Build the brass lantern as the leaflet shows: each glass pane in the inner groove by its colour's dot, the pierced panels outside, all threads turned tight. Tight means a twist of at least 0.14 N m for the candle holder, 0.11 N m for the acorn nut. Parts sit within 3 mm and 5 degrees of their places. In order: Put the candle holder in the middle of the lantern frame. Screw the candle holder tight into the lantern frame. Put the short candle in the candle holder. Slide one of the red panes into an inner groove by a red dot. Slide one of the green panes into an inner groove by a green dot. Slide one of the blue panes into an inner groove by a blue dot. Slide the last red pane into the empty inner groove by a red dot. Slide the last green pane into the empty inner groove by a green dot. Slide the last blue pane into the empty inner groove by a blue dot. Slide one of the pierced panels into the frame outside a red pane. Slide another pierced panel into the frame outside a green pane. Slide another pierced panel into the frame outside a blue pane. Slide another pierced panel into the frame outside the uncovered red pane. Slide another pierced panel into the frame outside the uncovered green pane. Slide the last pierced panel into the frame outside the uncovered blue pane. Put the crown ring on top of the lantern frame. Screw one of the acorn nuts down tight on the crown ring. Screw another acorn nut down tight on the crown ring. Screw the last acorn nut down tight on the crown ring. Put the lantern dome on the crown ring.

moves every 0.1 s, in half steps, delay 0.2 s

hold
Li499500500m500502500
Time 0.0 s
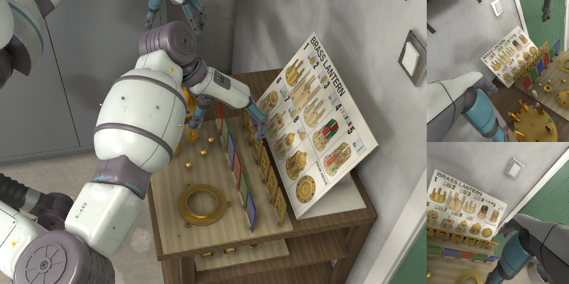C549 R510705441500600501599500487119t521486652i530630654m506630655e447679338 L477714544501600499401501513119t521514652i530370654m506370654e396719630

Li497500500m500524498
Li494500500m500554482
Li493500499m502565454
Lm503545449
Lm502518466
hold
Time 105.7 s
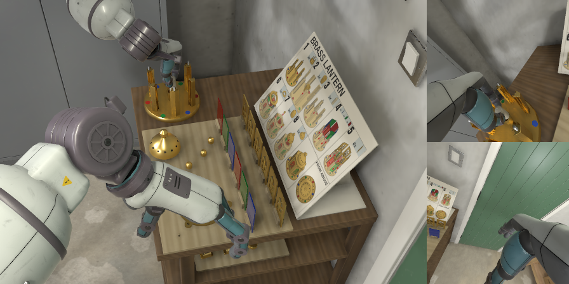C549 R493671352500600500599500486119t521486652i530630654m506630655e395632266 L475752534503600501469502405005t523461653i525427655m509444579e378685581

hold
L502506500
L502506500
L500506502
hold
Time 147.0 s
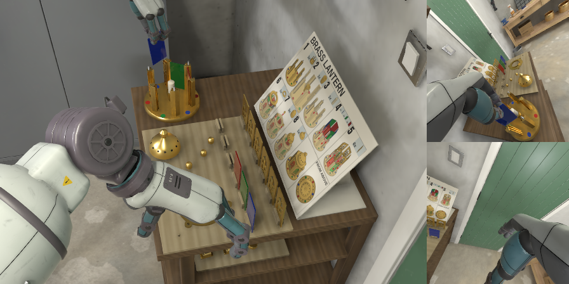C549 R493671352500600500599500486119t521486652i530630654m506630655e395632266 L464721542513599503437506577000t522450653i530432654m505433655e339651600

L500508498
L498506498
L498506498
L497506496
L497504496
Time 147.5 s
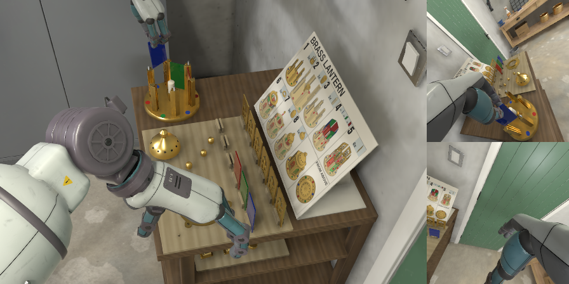C549 R493671352500600500599500486119t521486652i530630654m506630655e395632266 L463724542513599503439505579000t522450653i530432654m505433655e339652600

L495504497
L496506499
L498506498
L500508498
L500508498
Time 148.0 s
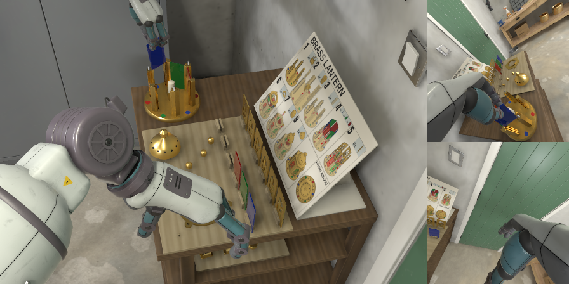C549 R493671352500600500599500486119t521486652i530630654m506630655e395632266 L463726541513599503439505579000t522450653i530432654m505433655e339653600

hold
hold
hold
L500500502498500502500
L503502504496500503500
L505504503495500505500
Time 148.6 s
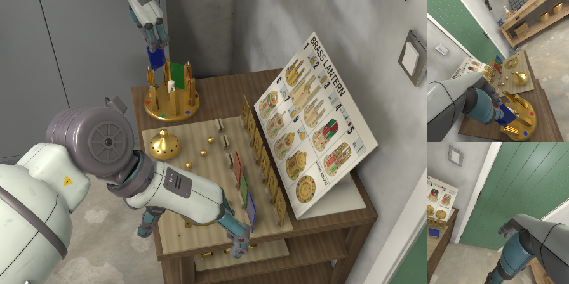C549 R493671352500600500599500486119t521486652i530630654m506630655e395632266 L463727541512599503439505579000t522450653i530432654m505434655e339653600

L503506504495500505500
L503506504495500505500
L505506503495500505500
L505512505495500505500
L505520505493500507500
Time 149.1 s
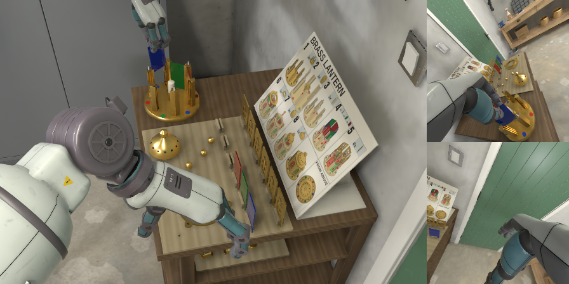C549 R493671352500600500599500486119t521486652i530630654m506630655e395632266 L464728542509600499439506579000t522450653i530432654m505434655e341654600

L507532505495500507500
L507540505497500505500
L502548502e512512498
L500552500
L500554500
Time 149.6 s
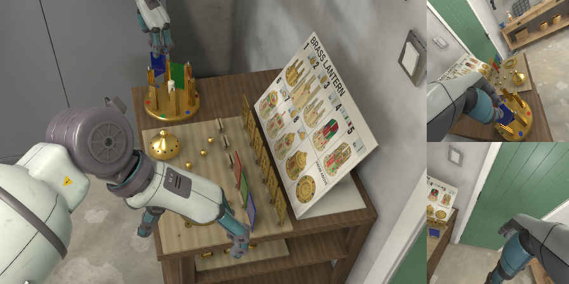C549 R494671352500600500599500486119t521486652i530630654m506630655e395632266 L465738543504600494438507579000t522450653i530432654m505434655e345658599

L500550500
L498540500
L500526500
L500512500
hold
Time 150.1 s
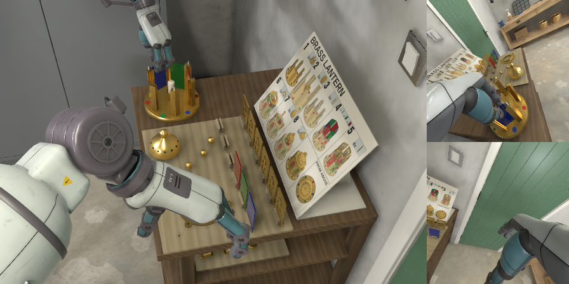C549 R493671352500600500599500486119t521486652i530630654m506630655e395632266 L465749544504600495438507579000t522450653i530432654m505434655e347663598

hold
hold
Lt501483494i499511496m501508496
Lt500494498i500504499m500503499
Lt500501500i501500500m500499500
Li500499500
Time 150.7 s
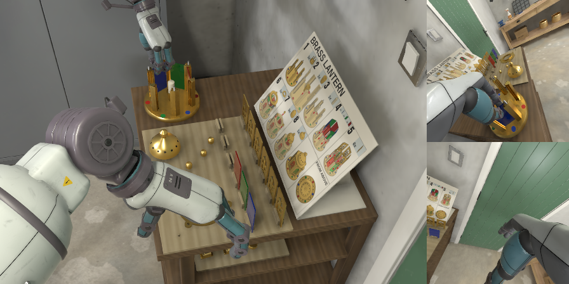C549 R493671352500600500599500486119t521486652i530630654m506630655e395632266 L465750543504600495439507579000t521451654i530431655m505433655e347663598

Lm500499500
Lt500500499i500499500m500499500
Lt500503500i500497500m500497500
Lt500508499i500493499m500492499
Lt500511500i500490500m500491500
Li500491500m501492500
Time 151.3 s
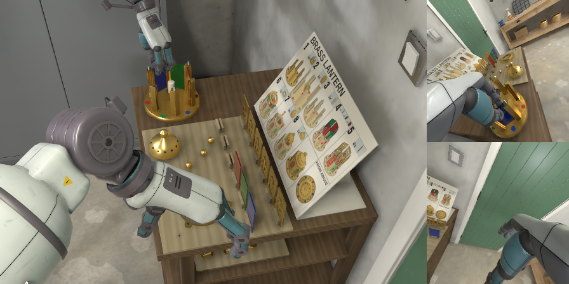C549 R493671352500600500599500486119t521486652i530630654m506630655e395632266 L465750544504600495438507579011t522457653i530425654m505426655e347663598

Li500496500
Li499500500
Li500502500
hold
L500496500
L500482500
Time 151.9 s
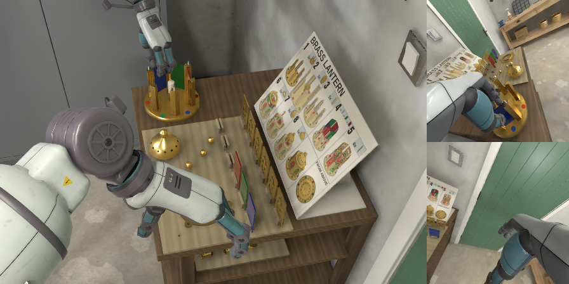C549 R493671352500600500599500486119t521486652i530630654m506630655e395632266 L465750544504600495438507579023t522464653i530420654m506420655e347663598

L502464498
L508448488500496500500e499476504
L514444475500490500500e507474503
L527460457500484500500e520484499
L538482439500478500500e537494493
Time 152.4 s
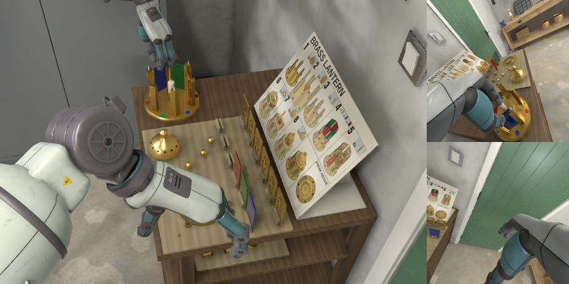C549 R493671352500600500599500486119t521486652i530630654m506630655e395632266 L467739541505600495436507576023t522464653i530421654m506420655e347658598

L549494422500472500500e553500489
L556498413500470500500e566502484
L557500407500468500500
L556498405502466500500
L556498405502466498500
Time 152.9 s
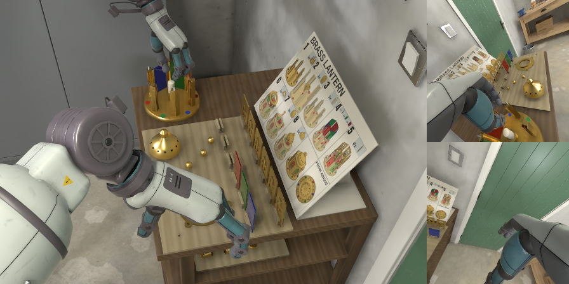C549 R493671352500600500599500486119t521486652i530630654m506630655e395632266 L481737517504600496416506555023t522464653i530421654m506420655e362659595

L558502404502468498500
L559504406500468498500e587540452
L559504406502466498500e590540444
L559506406502466498500e590544433
L558506404502466498500e590542425
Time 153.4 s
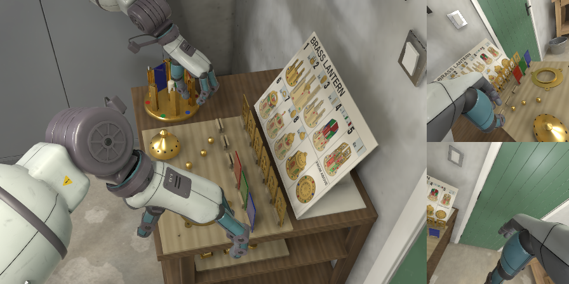C549 R493671352500600500599500486119t521486652i530630654m506630655e395632266 L497738492504600497404505526023t522464653i530421654m506420655e386668583

L558506404502466500500e591540417
L557506407502466500500e590538411
L557506409502466500500e587532406
L555506411502468500500e580528401
L547504423504474497500e567520409
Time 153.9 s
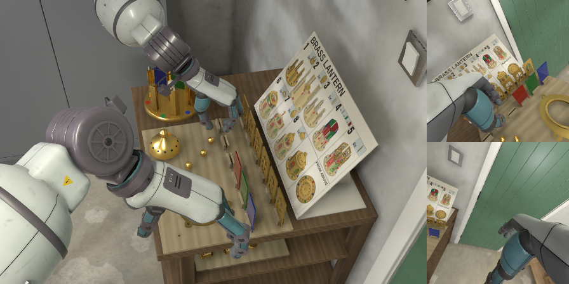C549 R493671352500600500599500486119t521486652i530630654m506630655e395632266 L511739469504600498400504498023t522464653i530421654m506420655e410678560

L538504437504478497500e552514424
L525506457502484500500
L516502473502490500500
L506502489
hold
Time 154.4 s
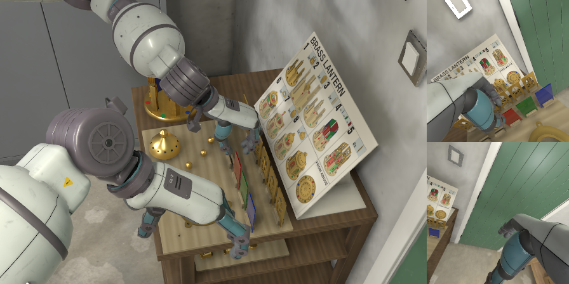C549 R493671352500600500599500486119t521486652i530630654m506630655e395632266 L521740454504600500402504480023t522464653i530421654m506420655e423681542

L500500502
hold
L500502500
L502514500
L502528500498498500500
L502540500
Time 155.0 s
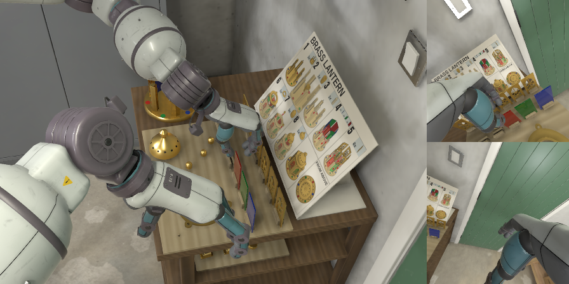C549 R493671352500600500599500486119t521486652i530630654m506630655e395632266 L521741454504600500402504479023t522464653i530421654m506420655e423682541

L502540502e495516495
L500532500e497510496
L500522500e498508498
L500512500
L500502500
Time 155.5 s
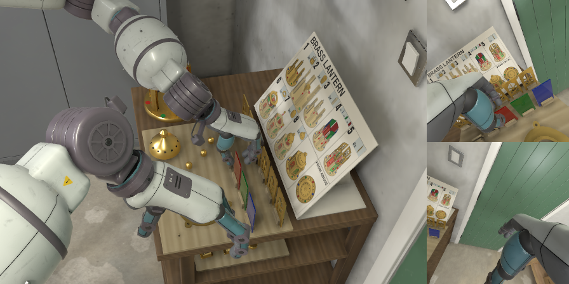C549 R493671352500600500599500486119t521486652i530630654m506630655e395632266 L522750454504600500402504478023t522464653i530421654m506420655e422686540

hold
hold
Lt500498500i500501500m500503499
Lt500495500i500504500m500506499
hold
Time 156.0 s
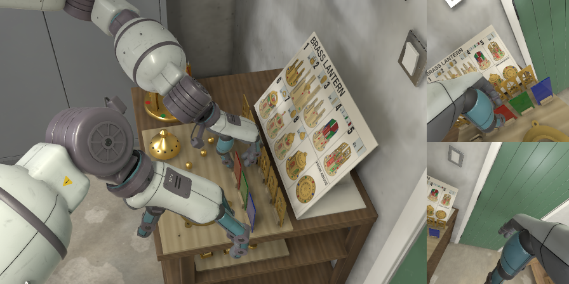C549 R493671352500600500599500486119t521486652i530630654m506630655e395632266 L522751454504600500402504478022t522463653i530421654m506421655e422686540

Lt500495500i500504500m500504500
Lt500495500i500504500m500504500
Lt500496500i500504500m500504500
Lt500495500i500504500m500504500
Lt499495500i500504500m500504500
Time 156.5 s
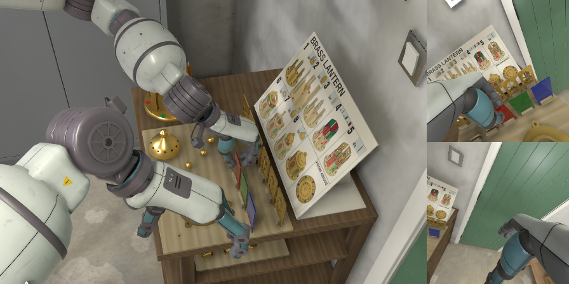C549 R493671352500600500599500486119t521486652i530630654m506630655e395632266 L522751454504600500402504478007t522456653i530427654m506429654e422686540

Lt499495500i500505500m500504500
Lt500499500i500505500m499500500
Lt500498499i500501500m500501500
Lt501490497i499505498m500503499
Lt502481493i499510495m501506497
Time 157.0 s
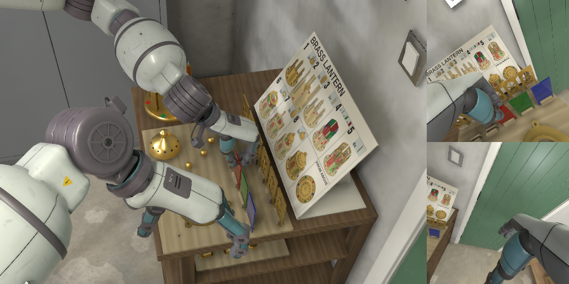C549 R493671352500600500599500486119t521486652i530630654m506630655e395632266 L522751454504600500402504478001t521453654i530432655m506431655e422686540

Lt503475490i499514494m501508496
hold
Lt502478491
Li500514494
hold
hold
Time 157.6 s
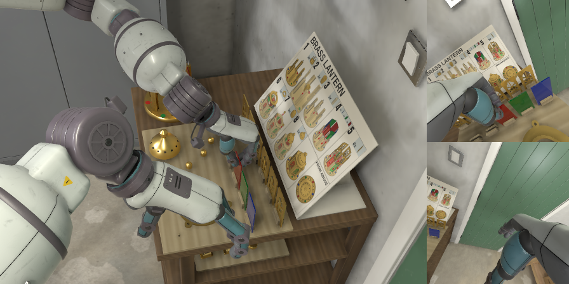C549 R493671352500600500599500486119t521486652i530630654m506630655e395632266 L522751454504600500402504478000t522450653i529432654m506432654e422686540

L500486500
L500468500
L500452500
L500444500e507470507
L500430500e510462508
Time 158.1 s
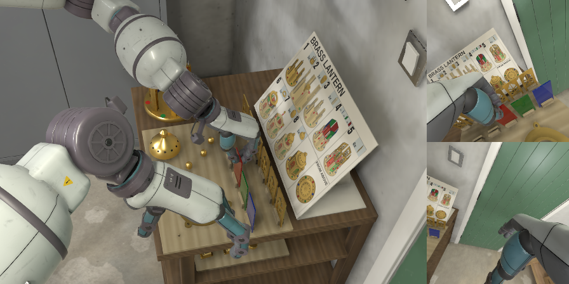C549 R493671352500600500599500486119t521486652i530630654m506630655e395632266 L521743454504600500402504479000t522450653i530433654m507432654e423684541

L500418502e510460510
L490428510500500500500e501466520
L482438523e491470532
L468458540e475480545
L457476556498500500500e460490560
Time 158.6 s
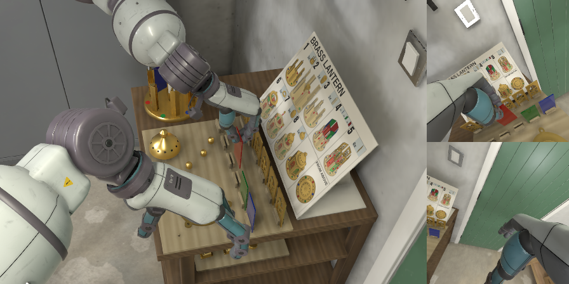C549 R494671352500600500599500486119t521486652i530630654m506630655e395632266 L519724457505600499402505479000t522450653i530433654m507432654e423675546

L447490570496500501500e446496572
L439494580496500501500e433496579
L437494582e425494580
L437492582496500501500e422492577
L435496582e418492575
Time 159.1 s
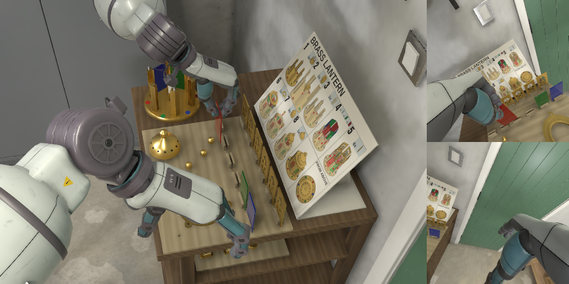C549 R493671352500600500599500486119t521486652i530630654m506630655e395632266 L503721477506600497403506478000t522450653i530433654m507432654e407673565

L436494584498500500500e413488572
L437492582496502501500e408484567
L435494582e403482562
L435496582496500501500e401480558
L438496584e396478553
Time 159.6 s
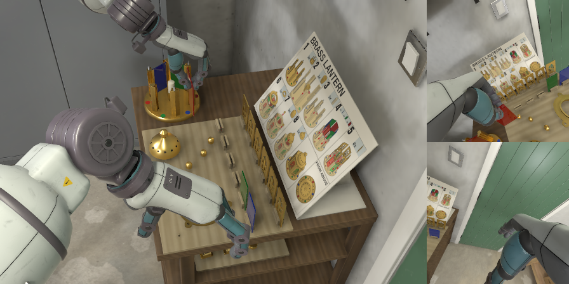C549 R493671352500600500599500486119t521486652i530630654m506630655e395632266 L487720497507600494402505479000t522450653i530433654m507432654e382669584

L438500584496500501500e393476547
L437498582e392470541
L439502578496500501500e394472535
L444498573e401472527
L454502561498500500500e418476518
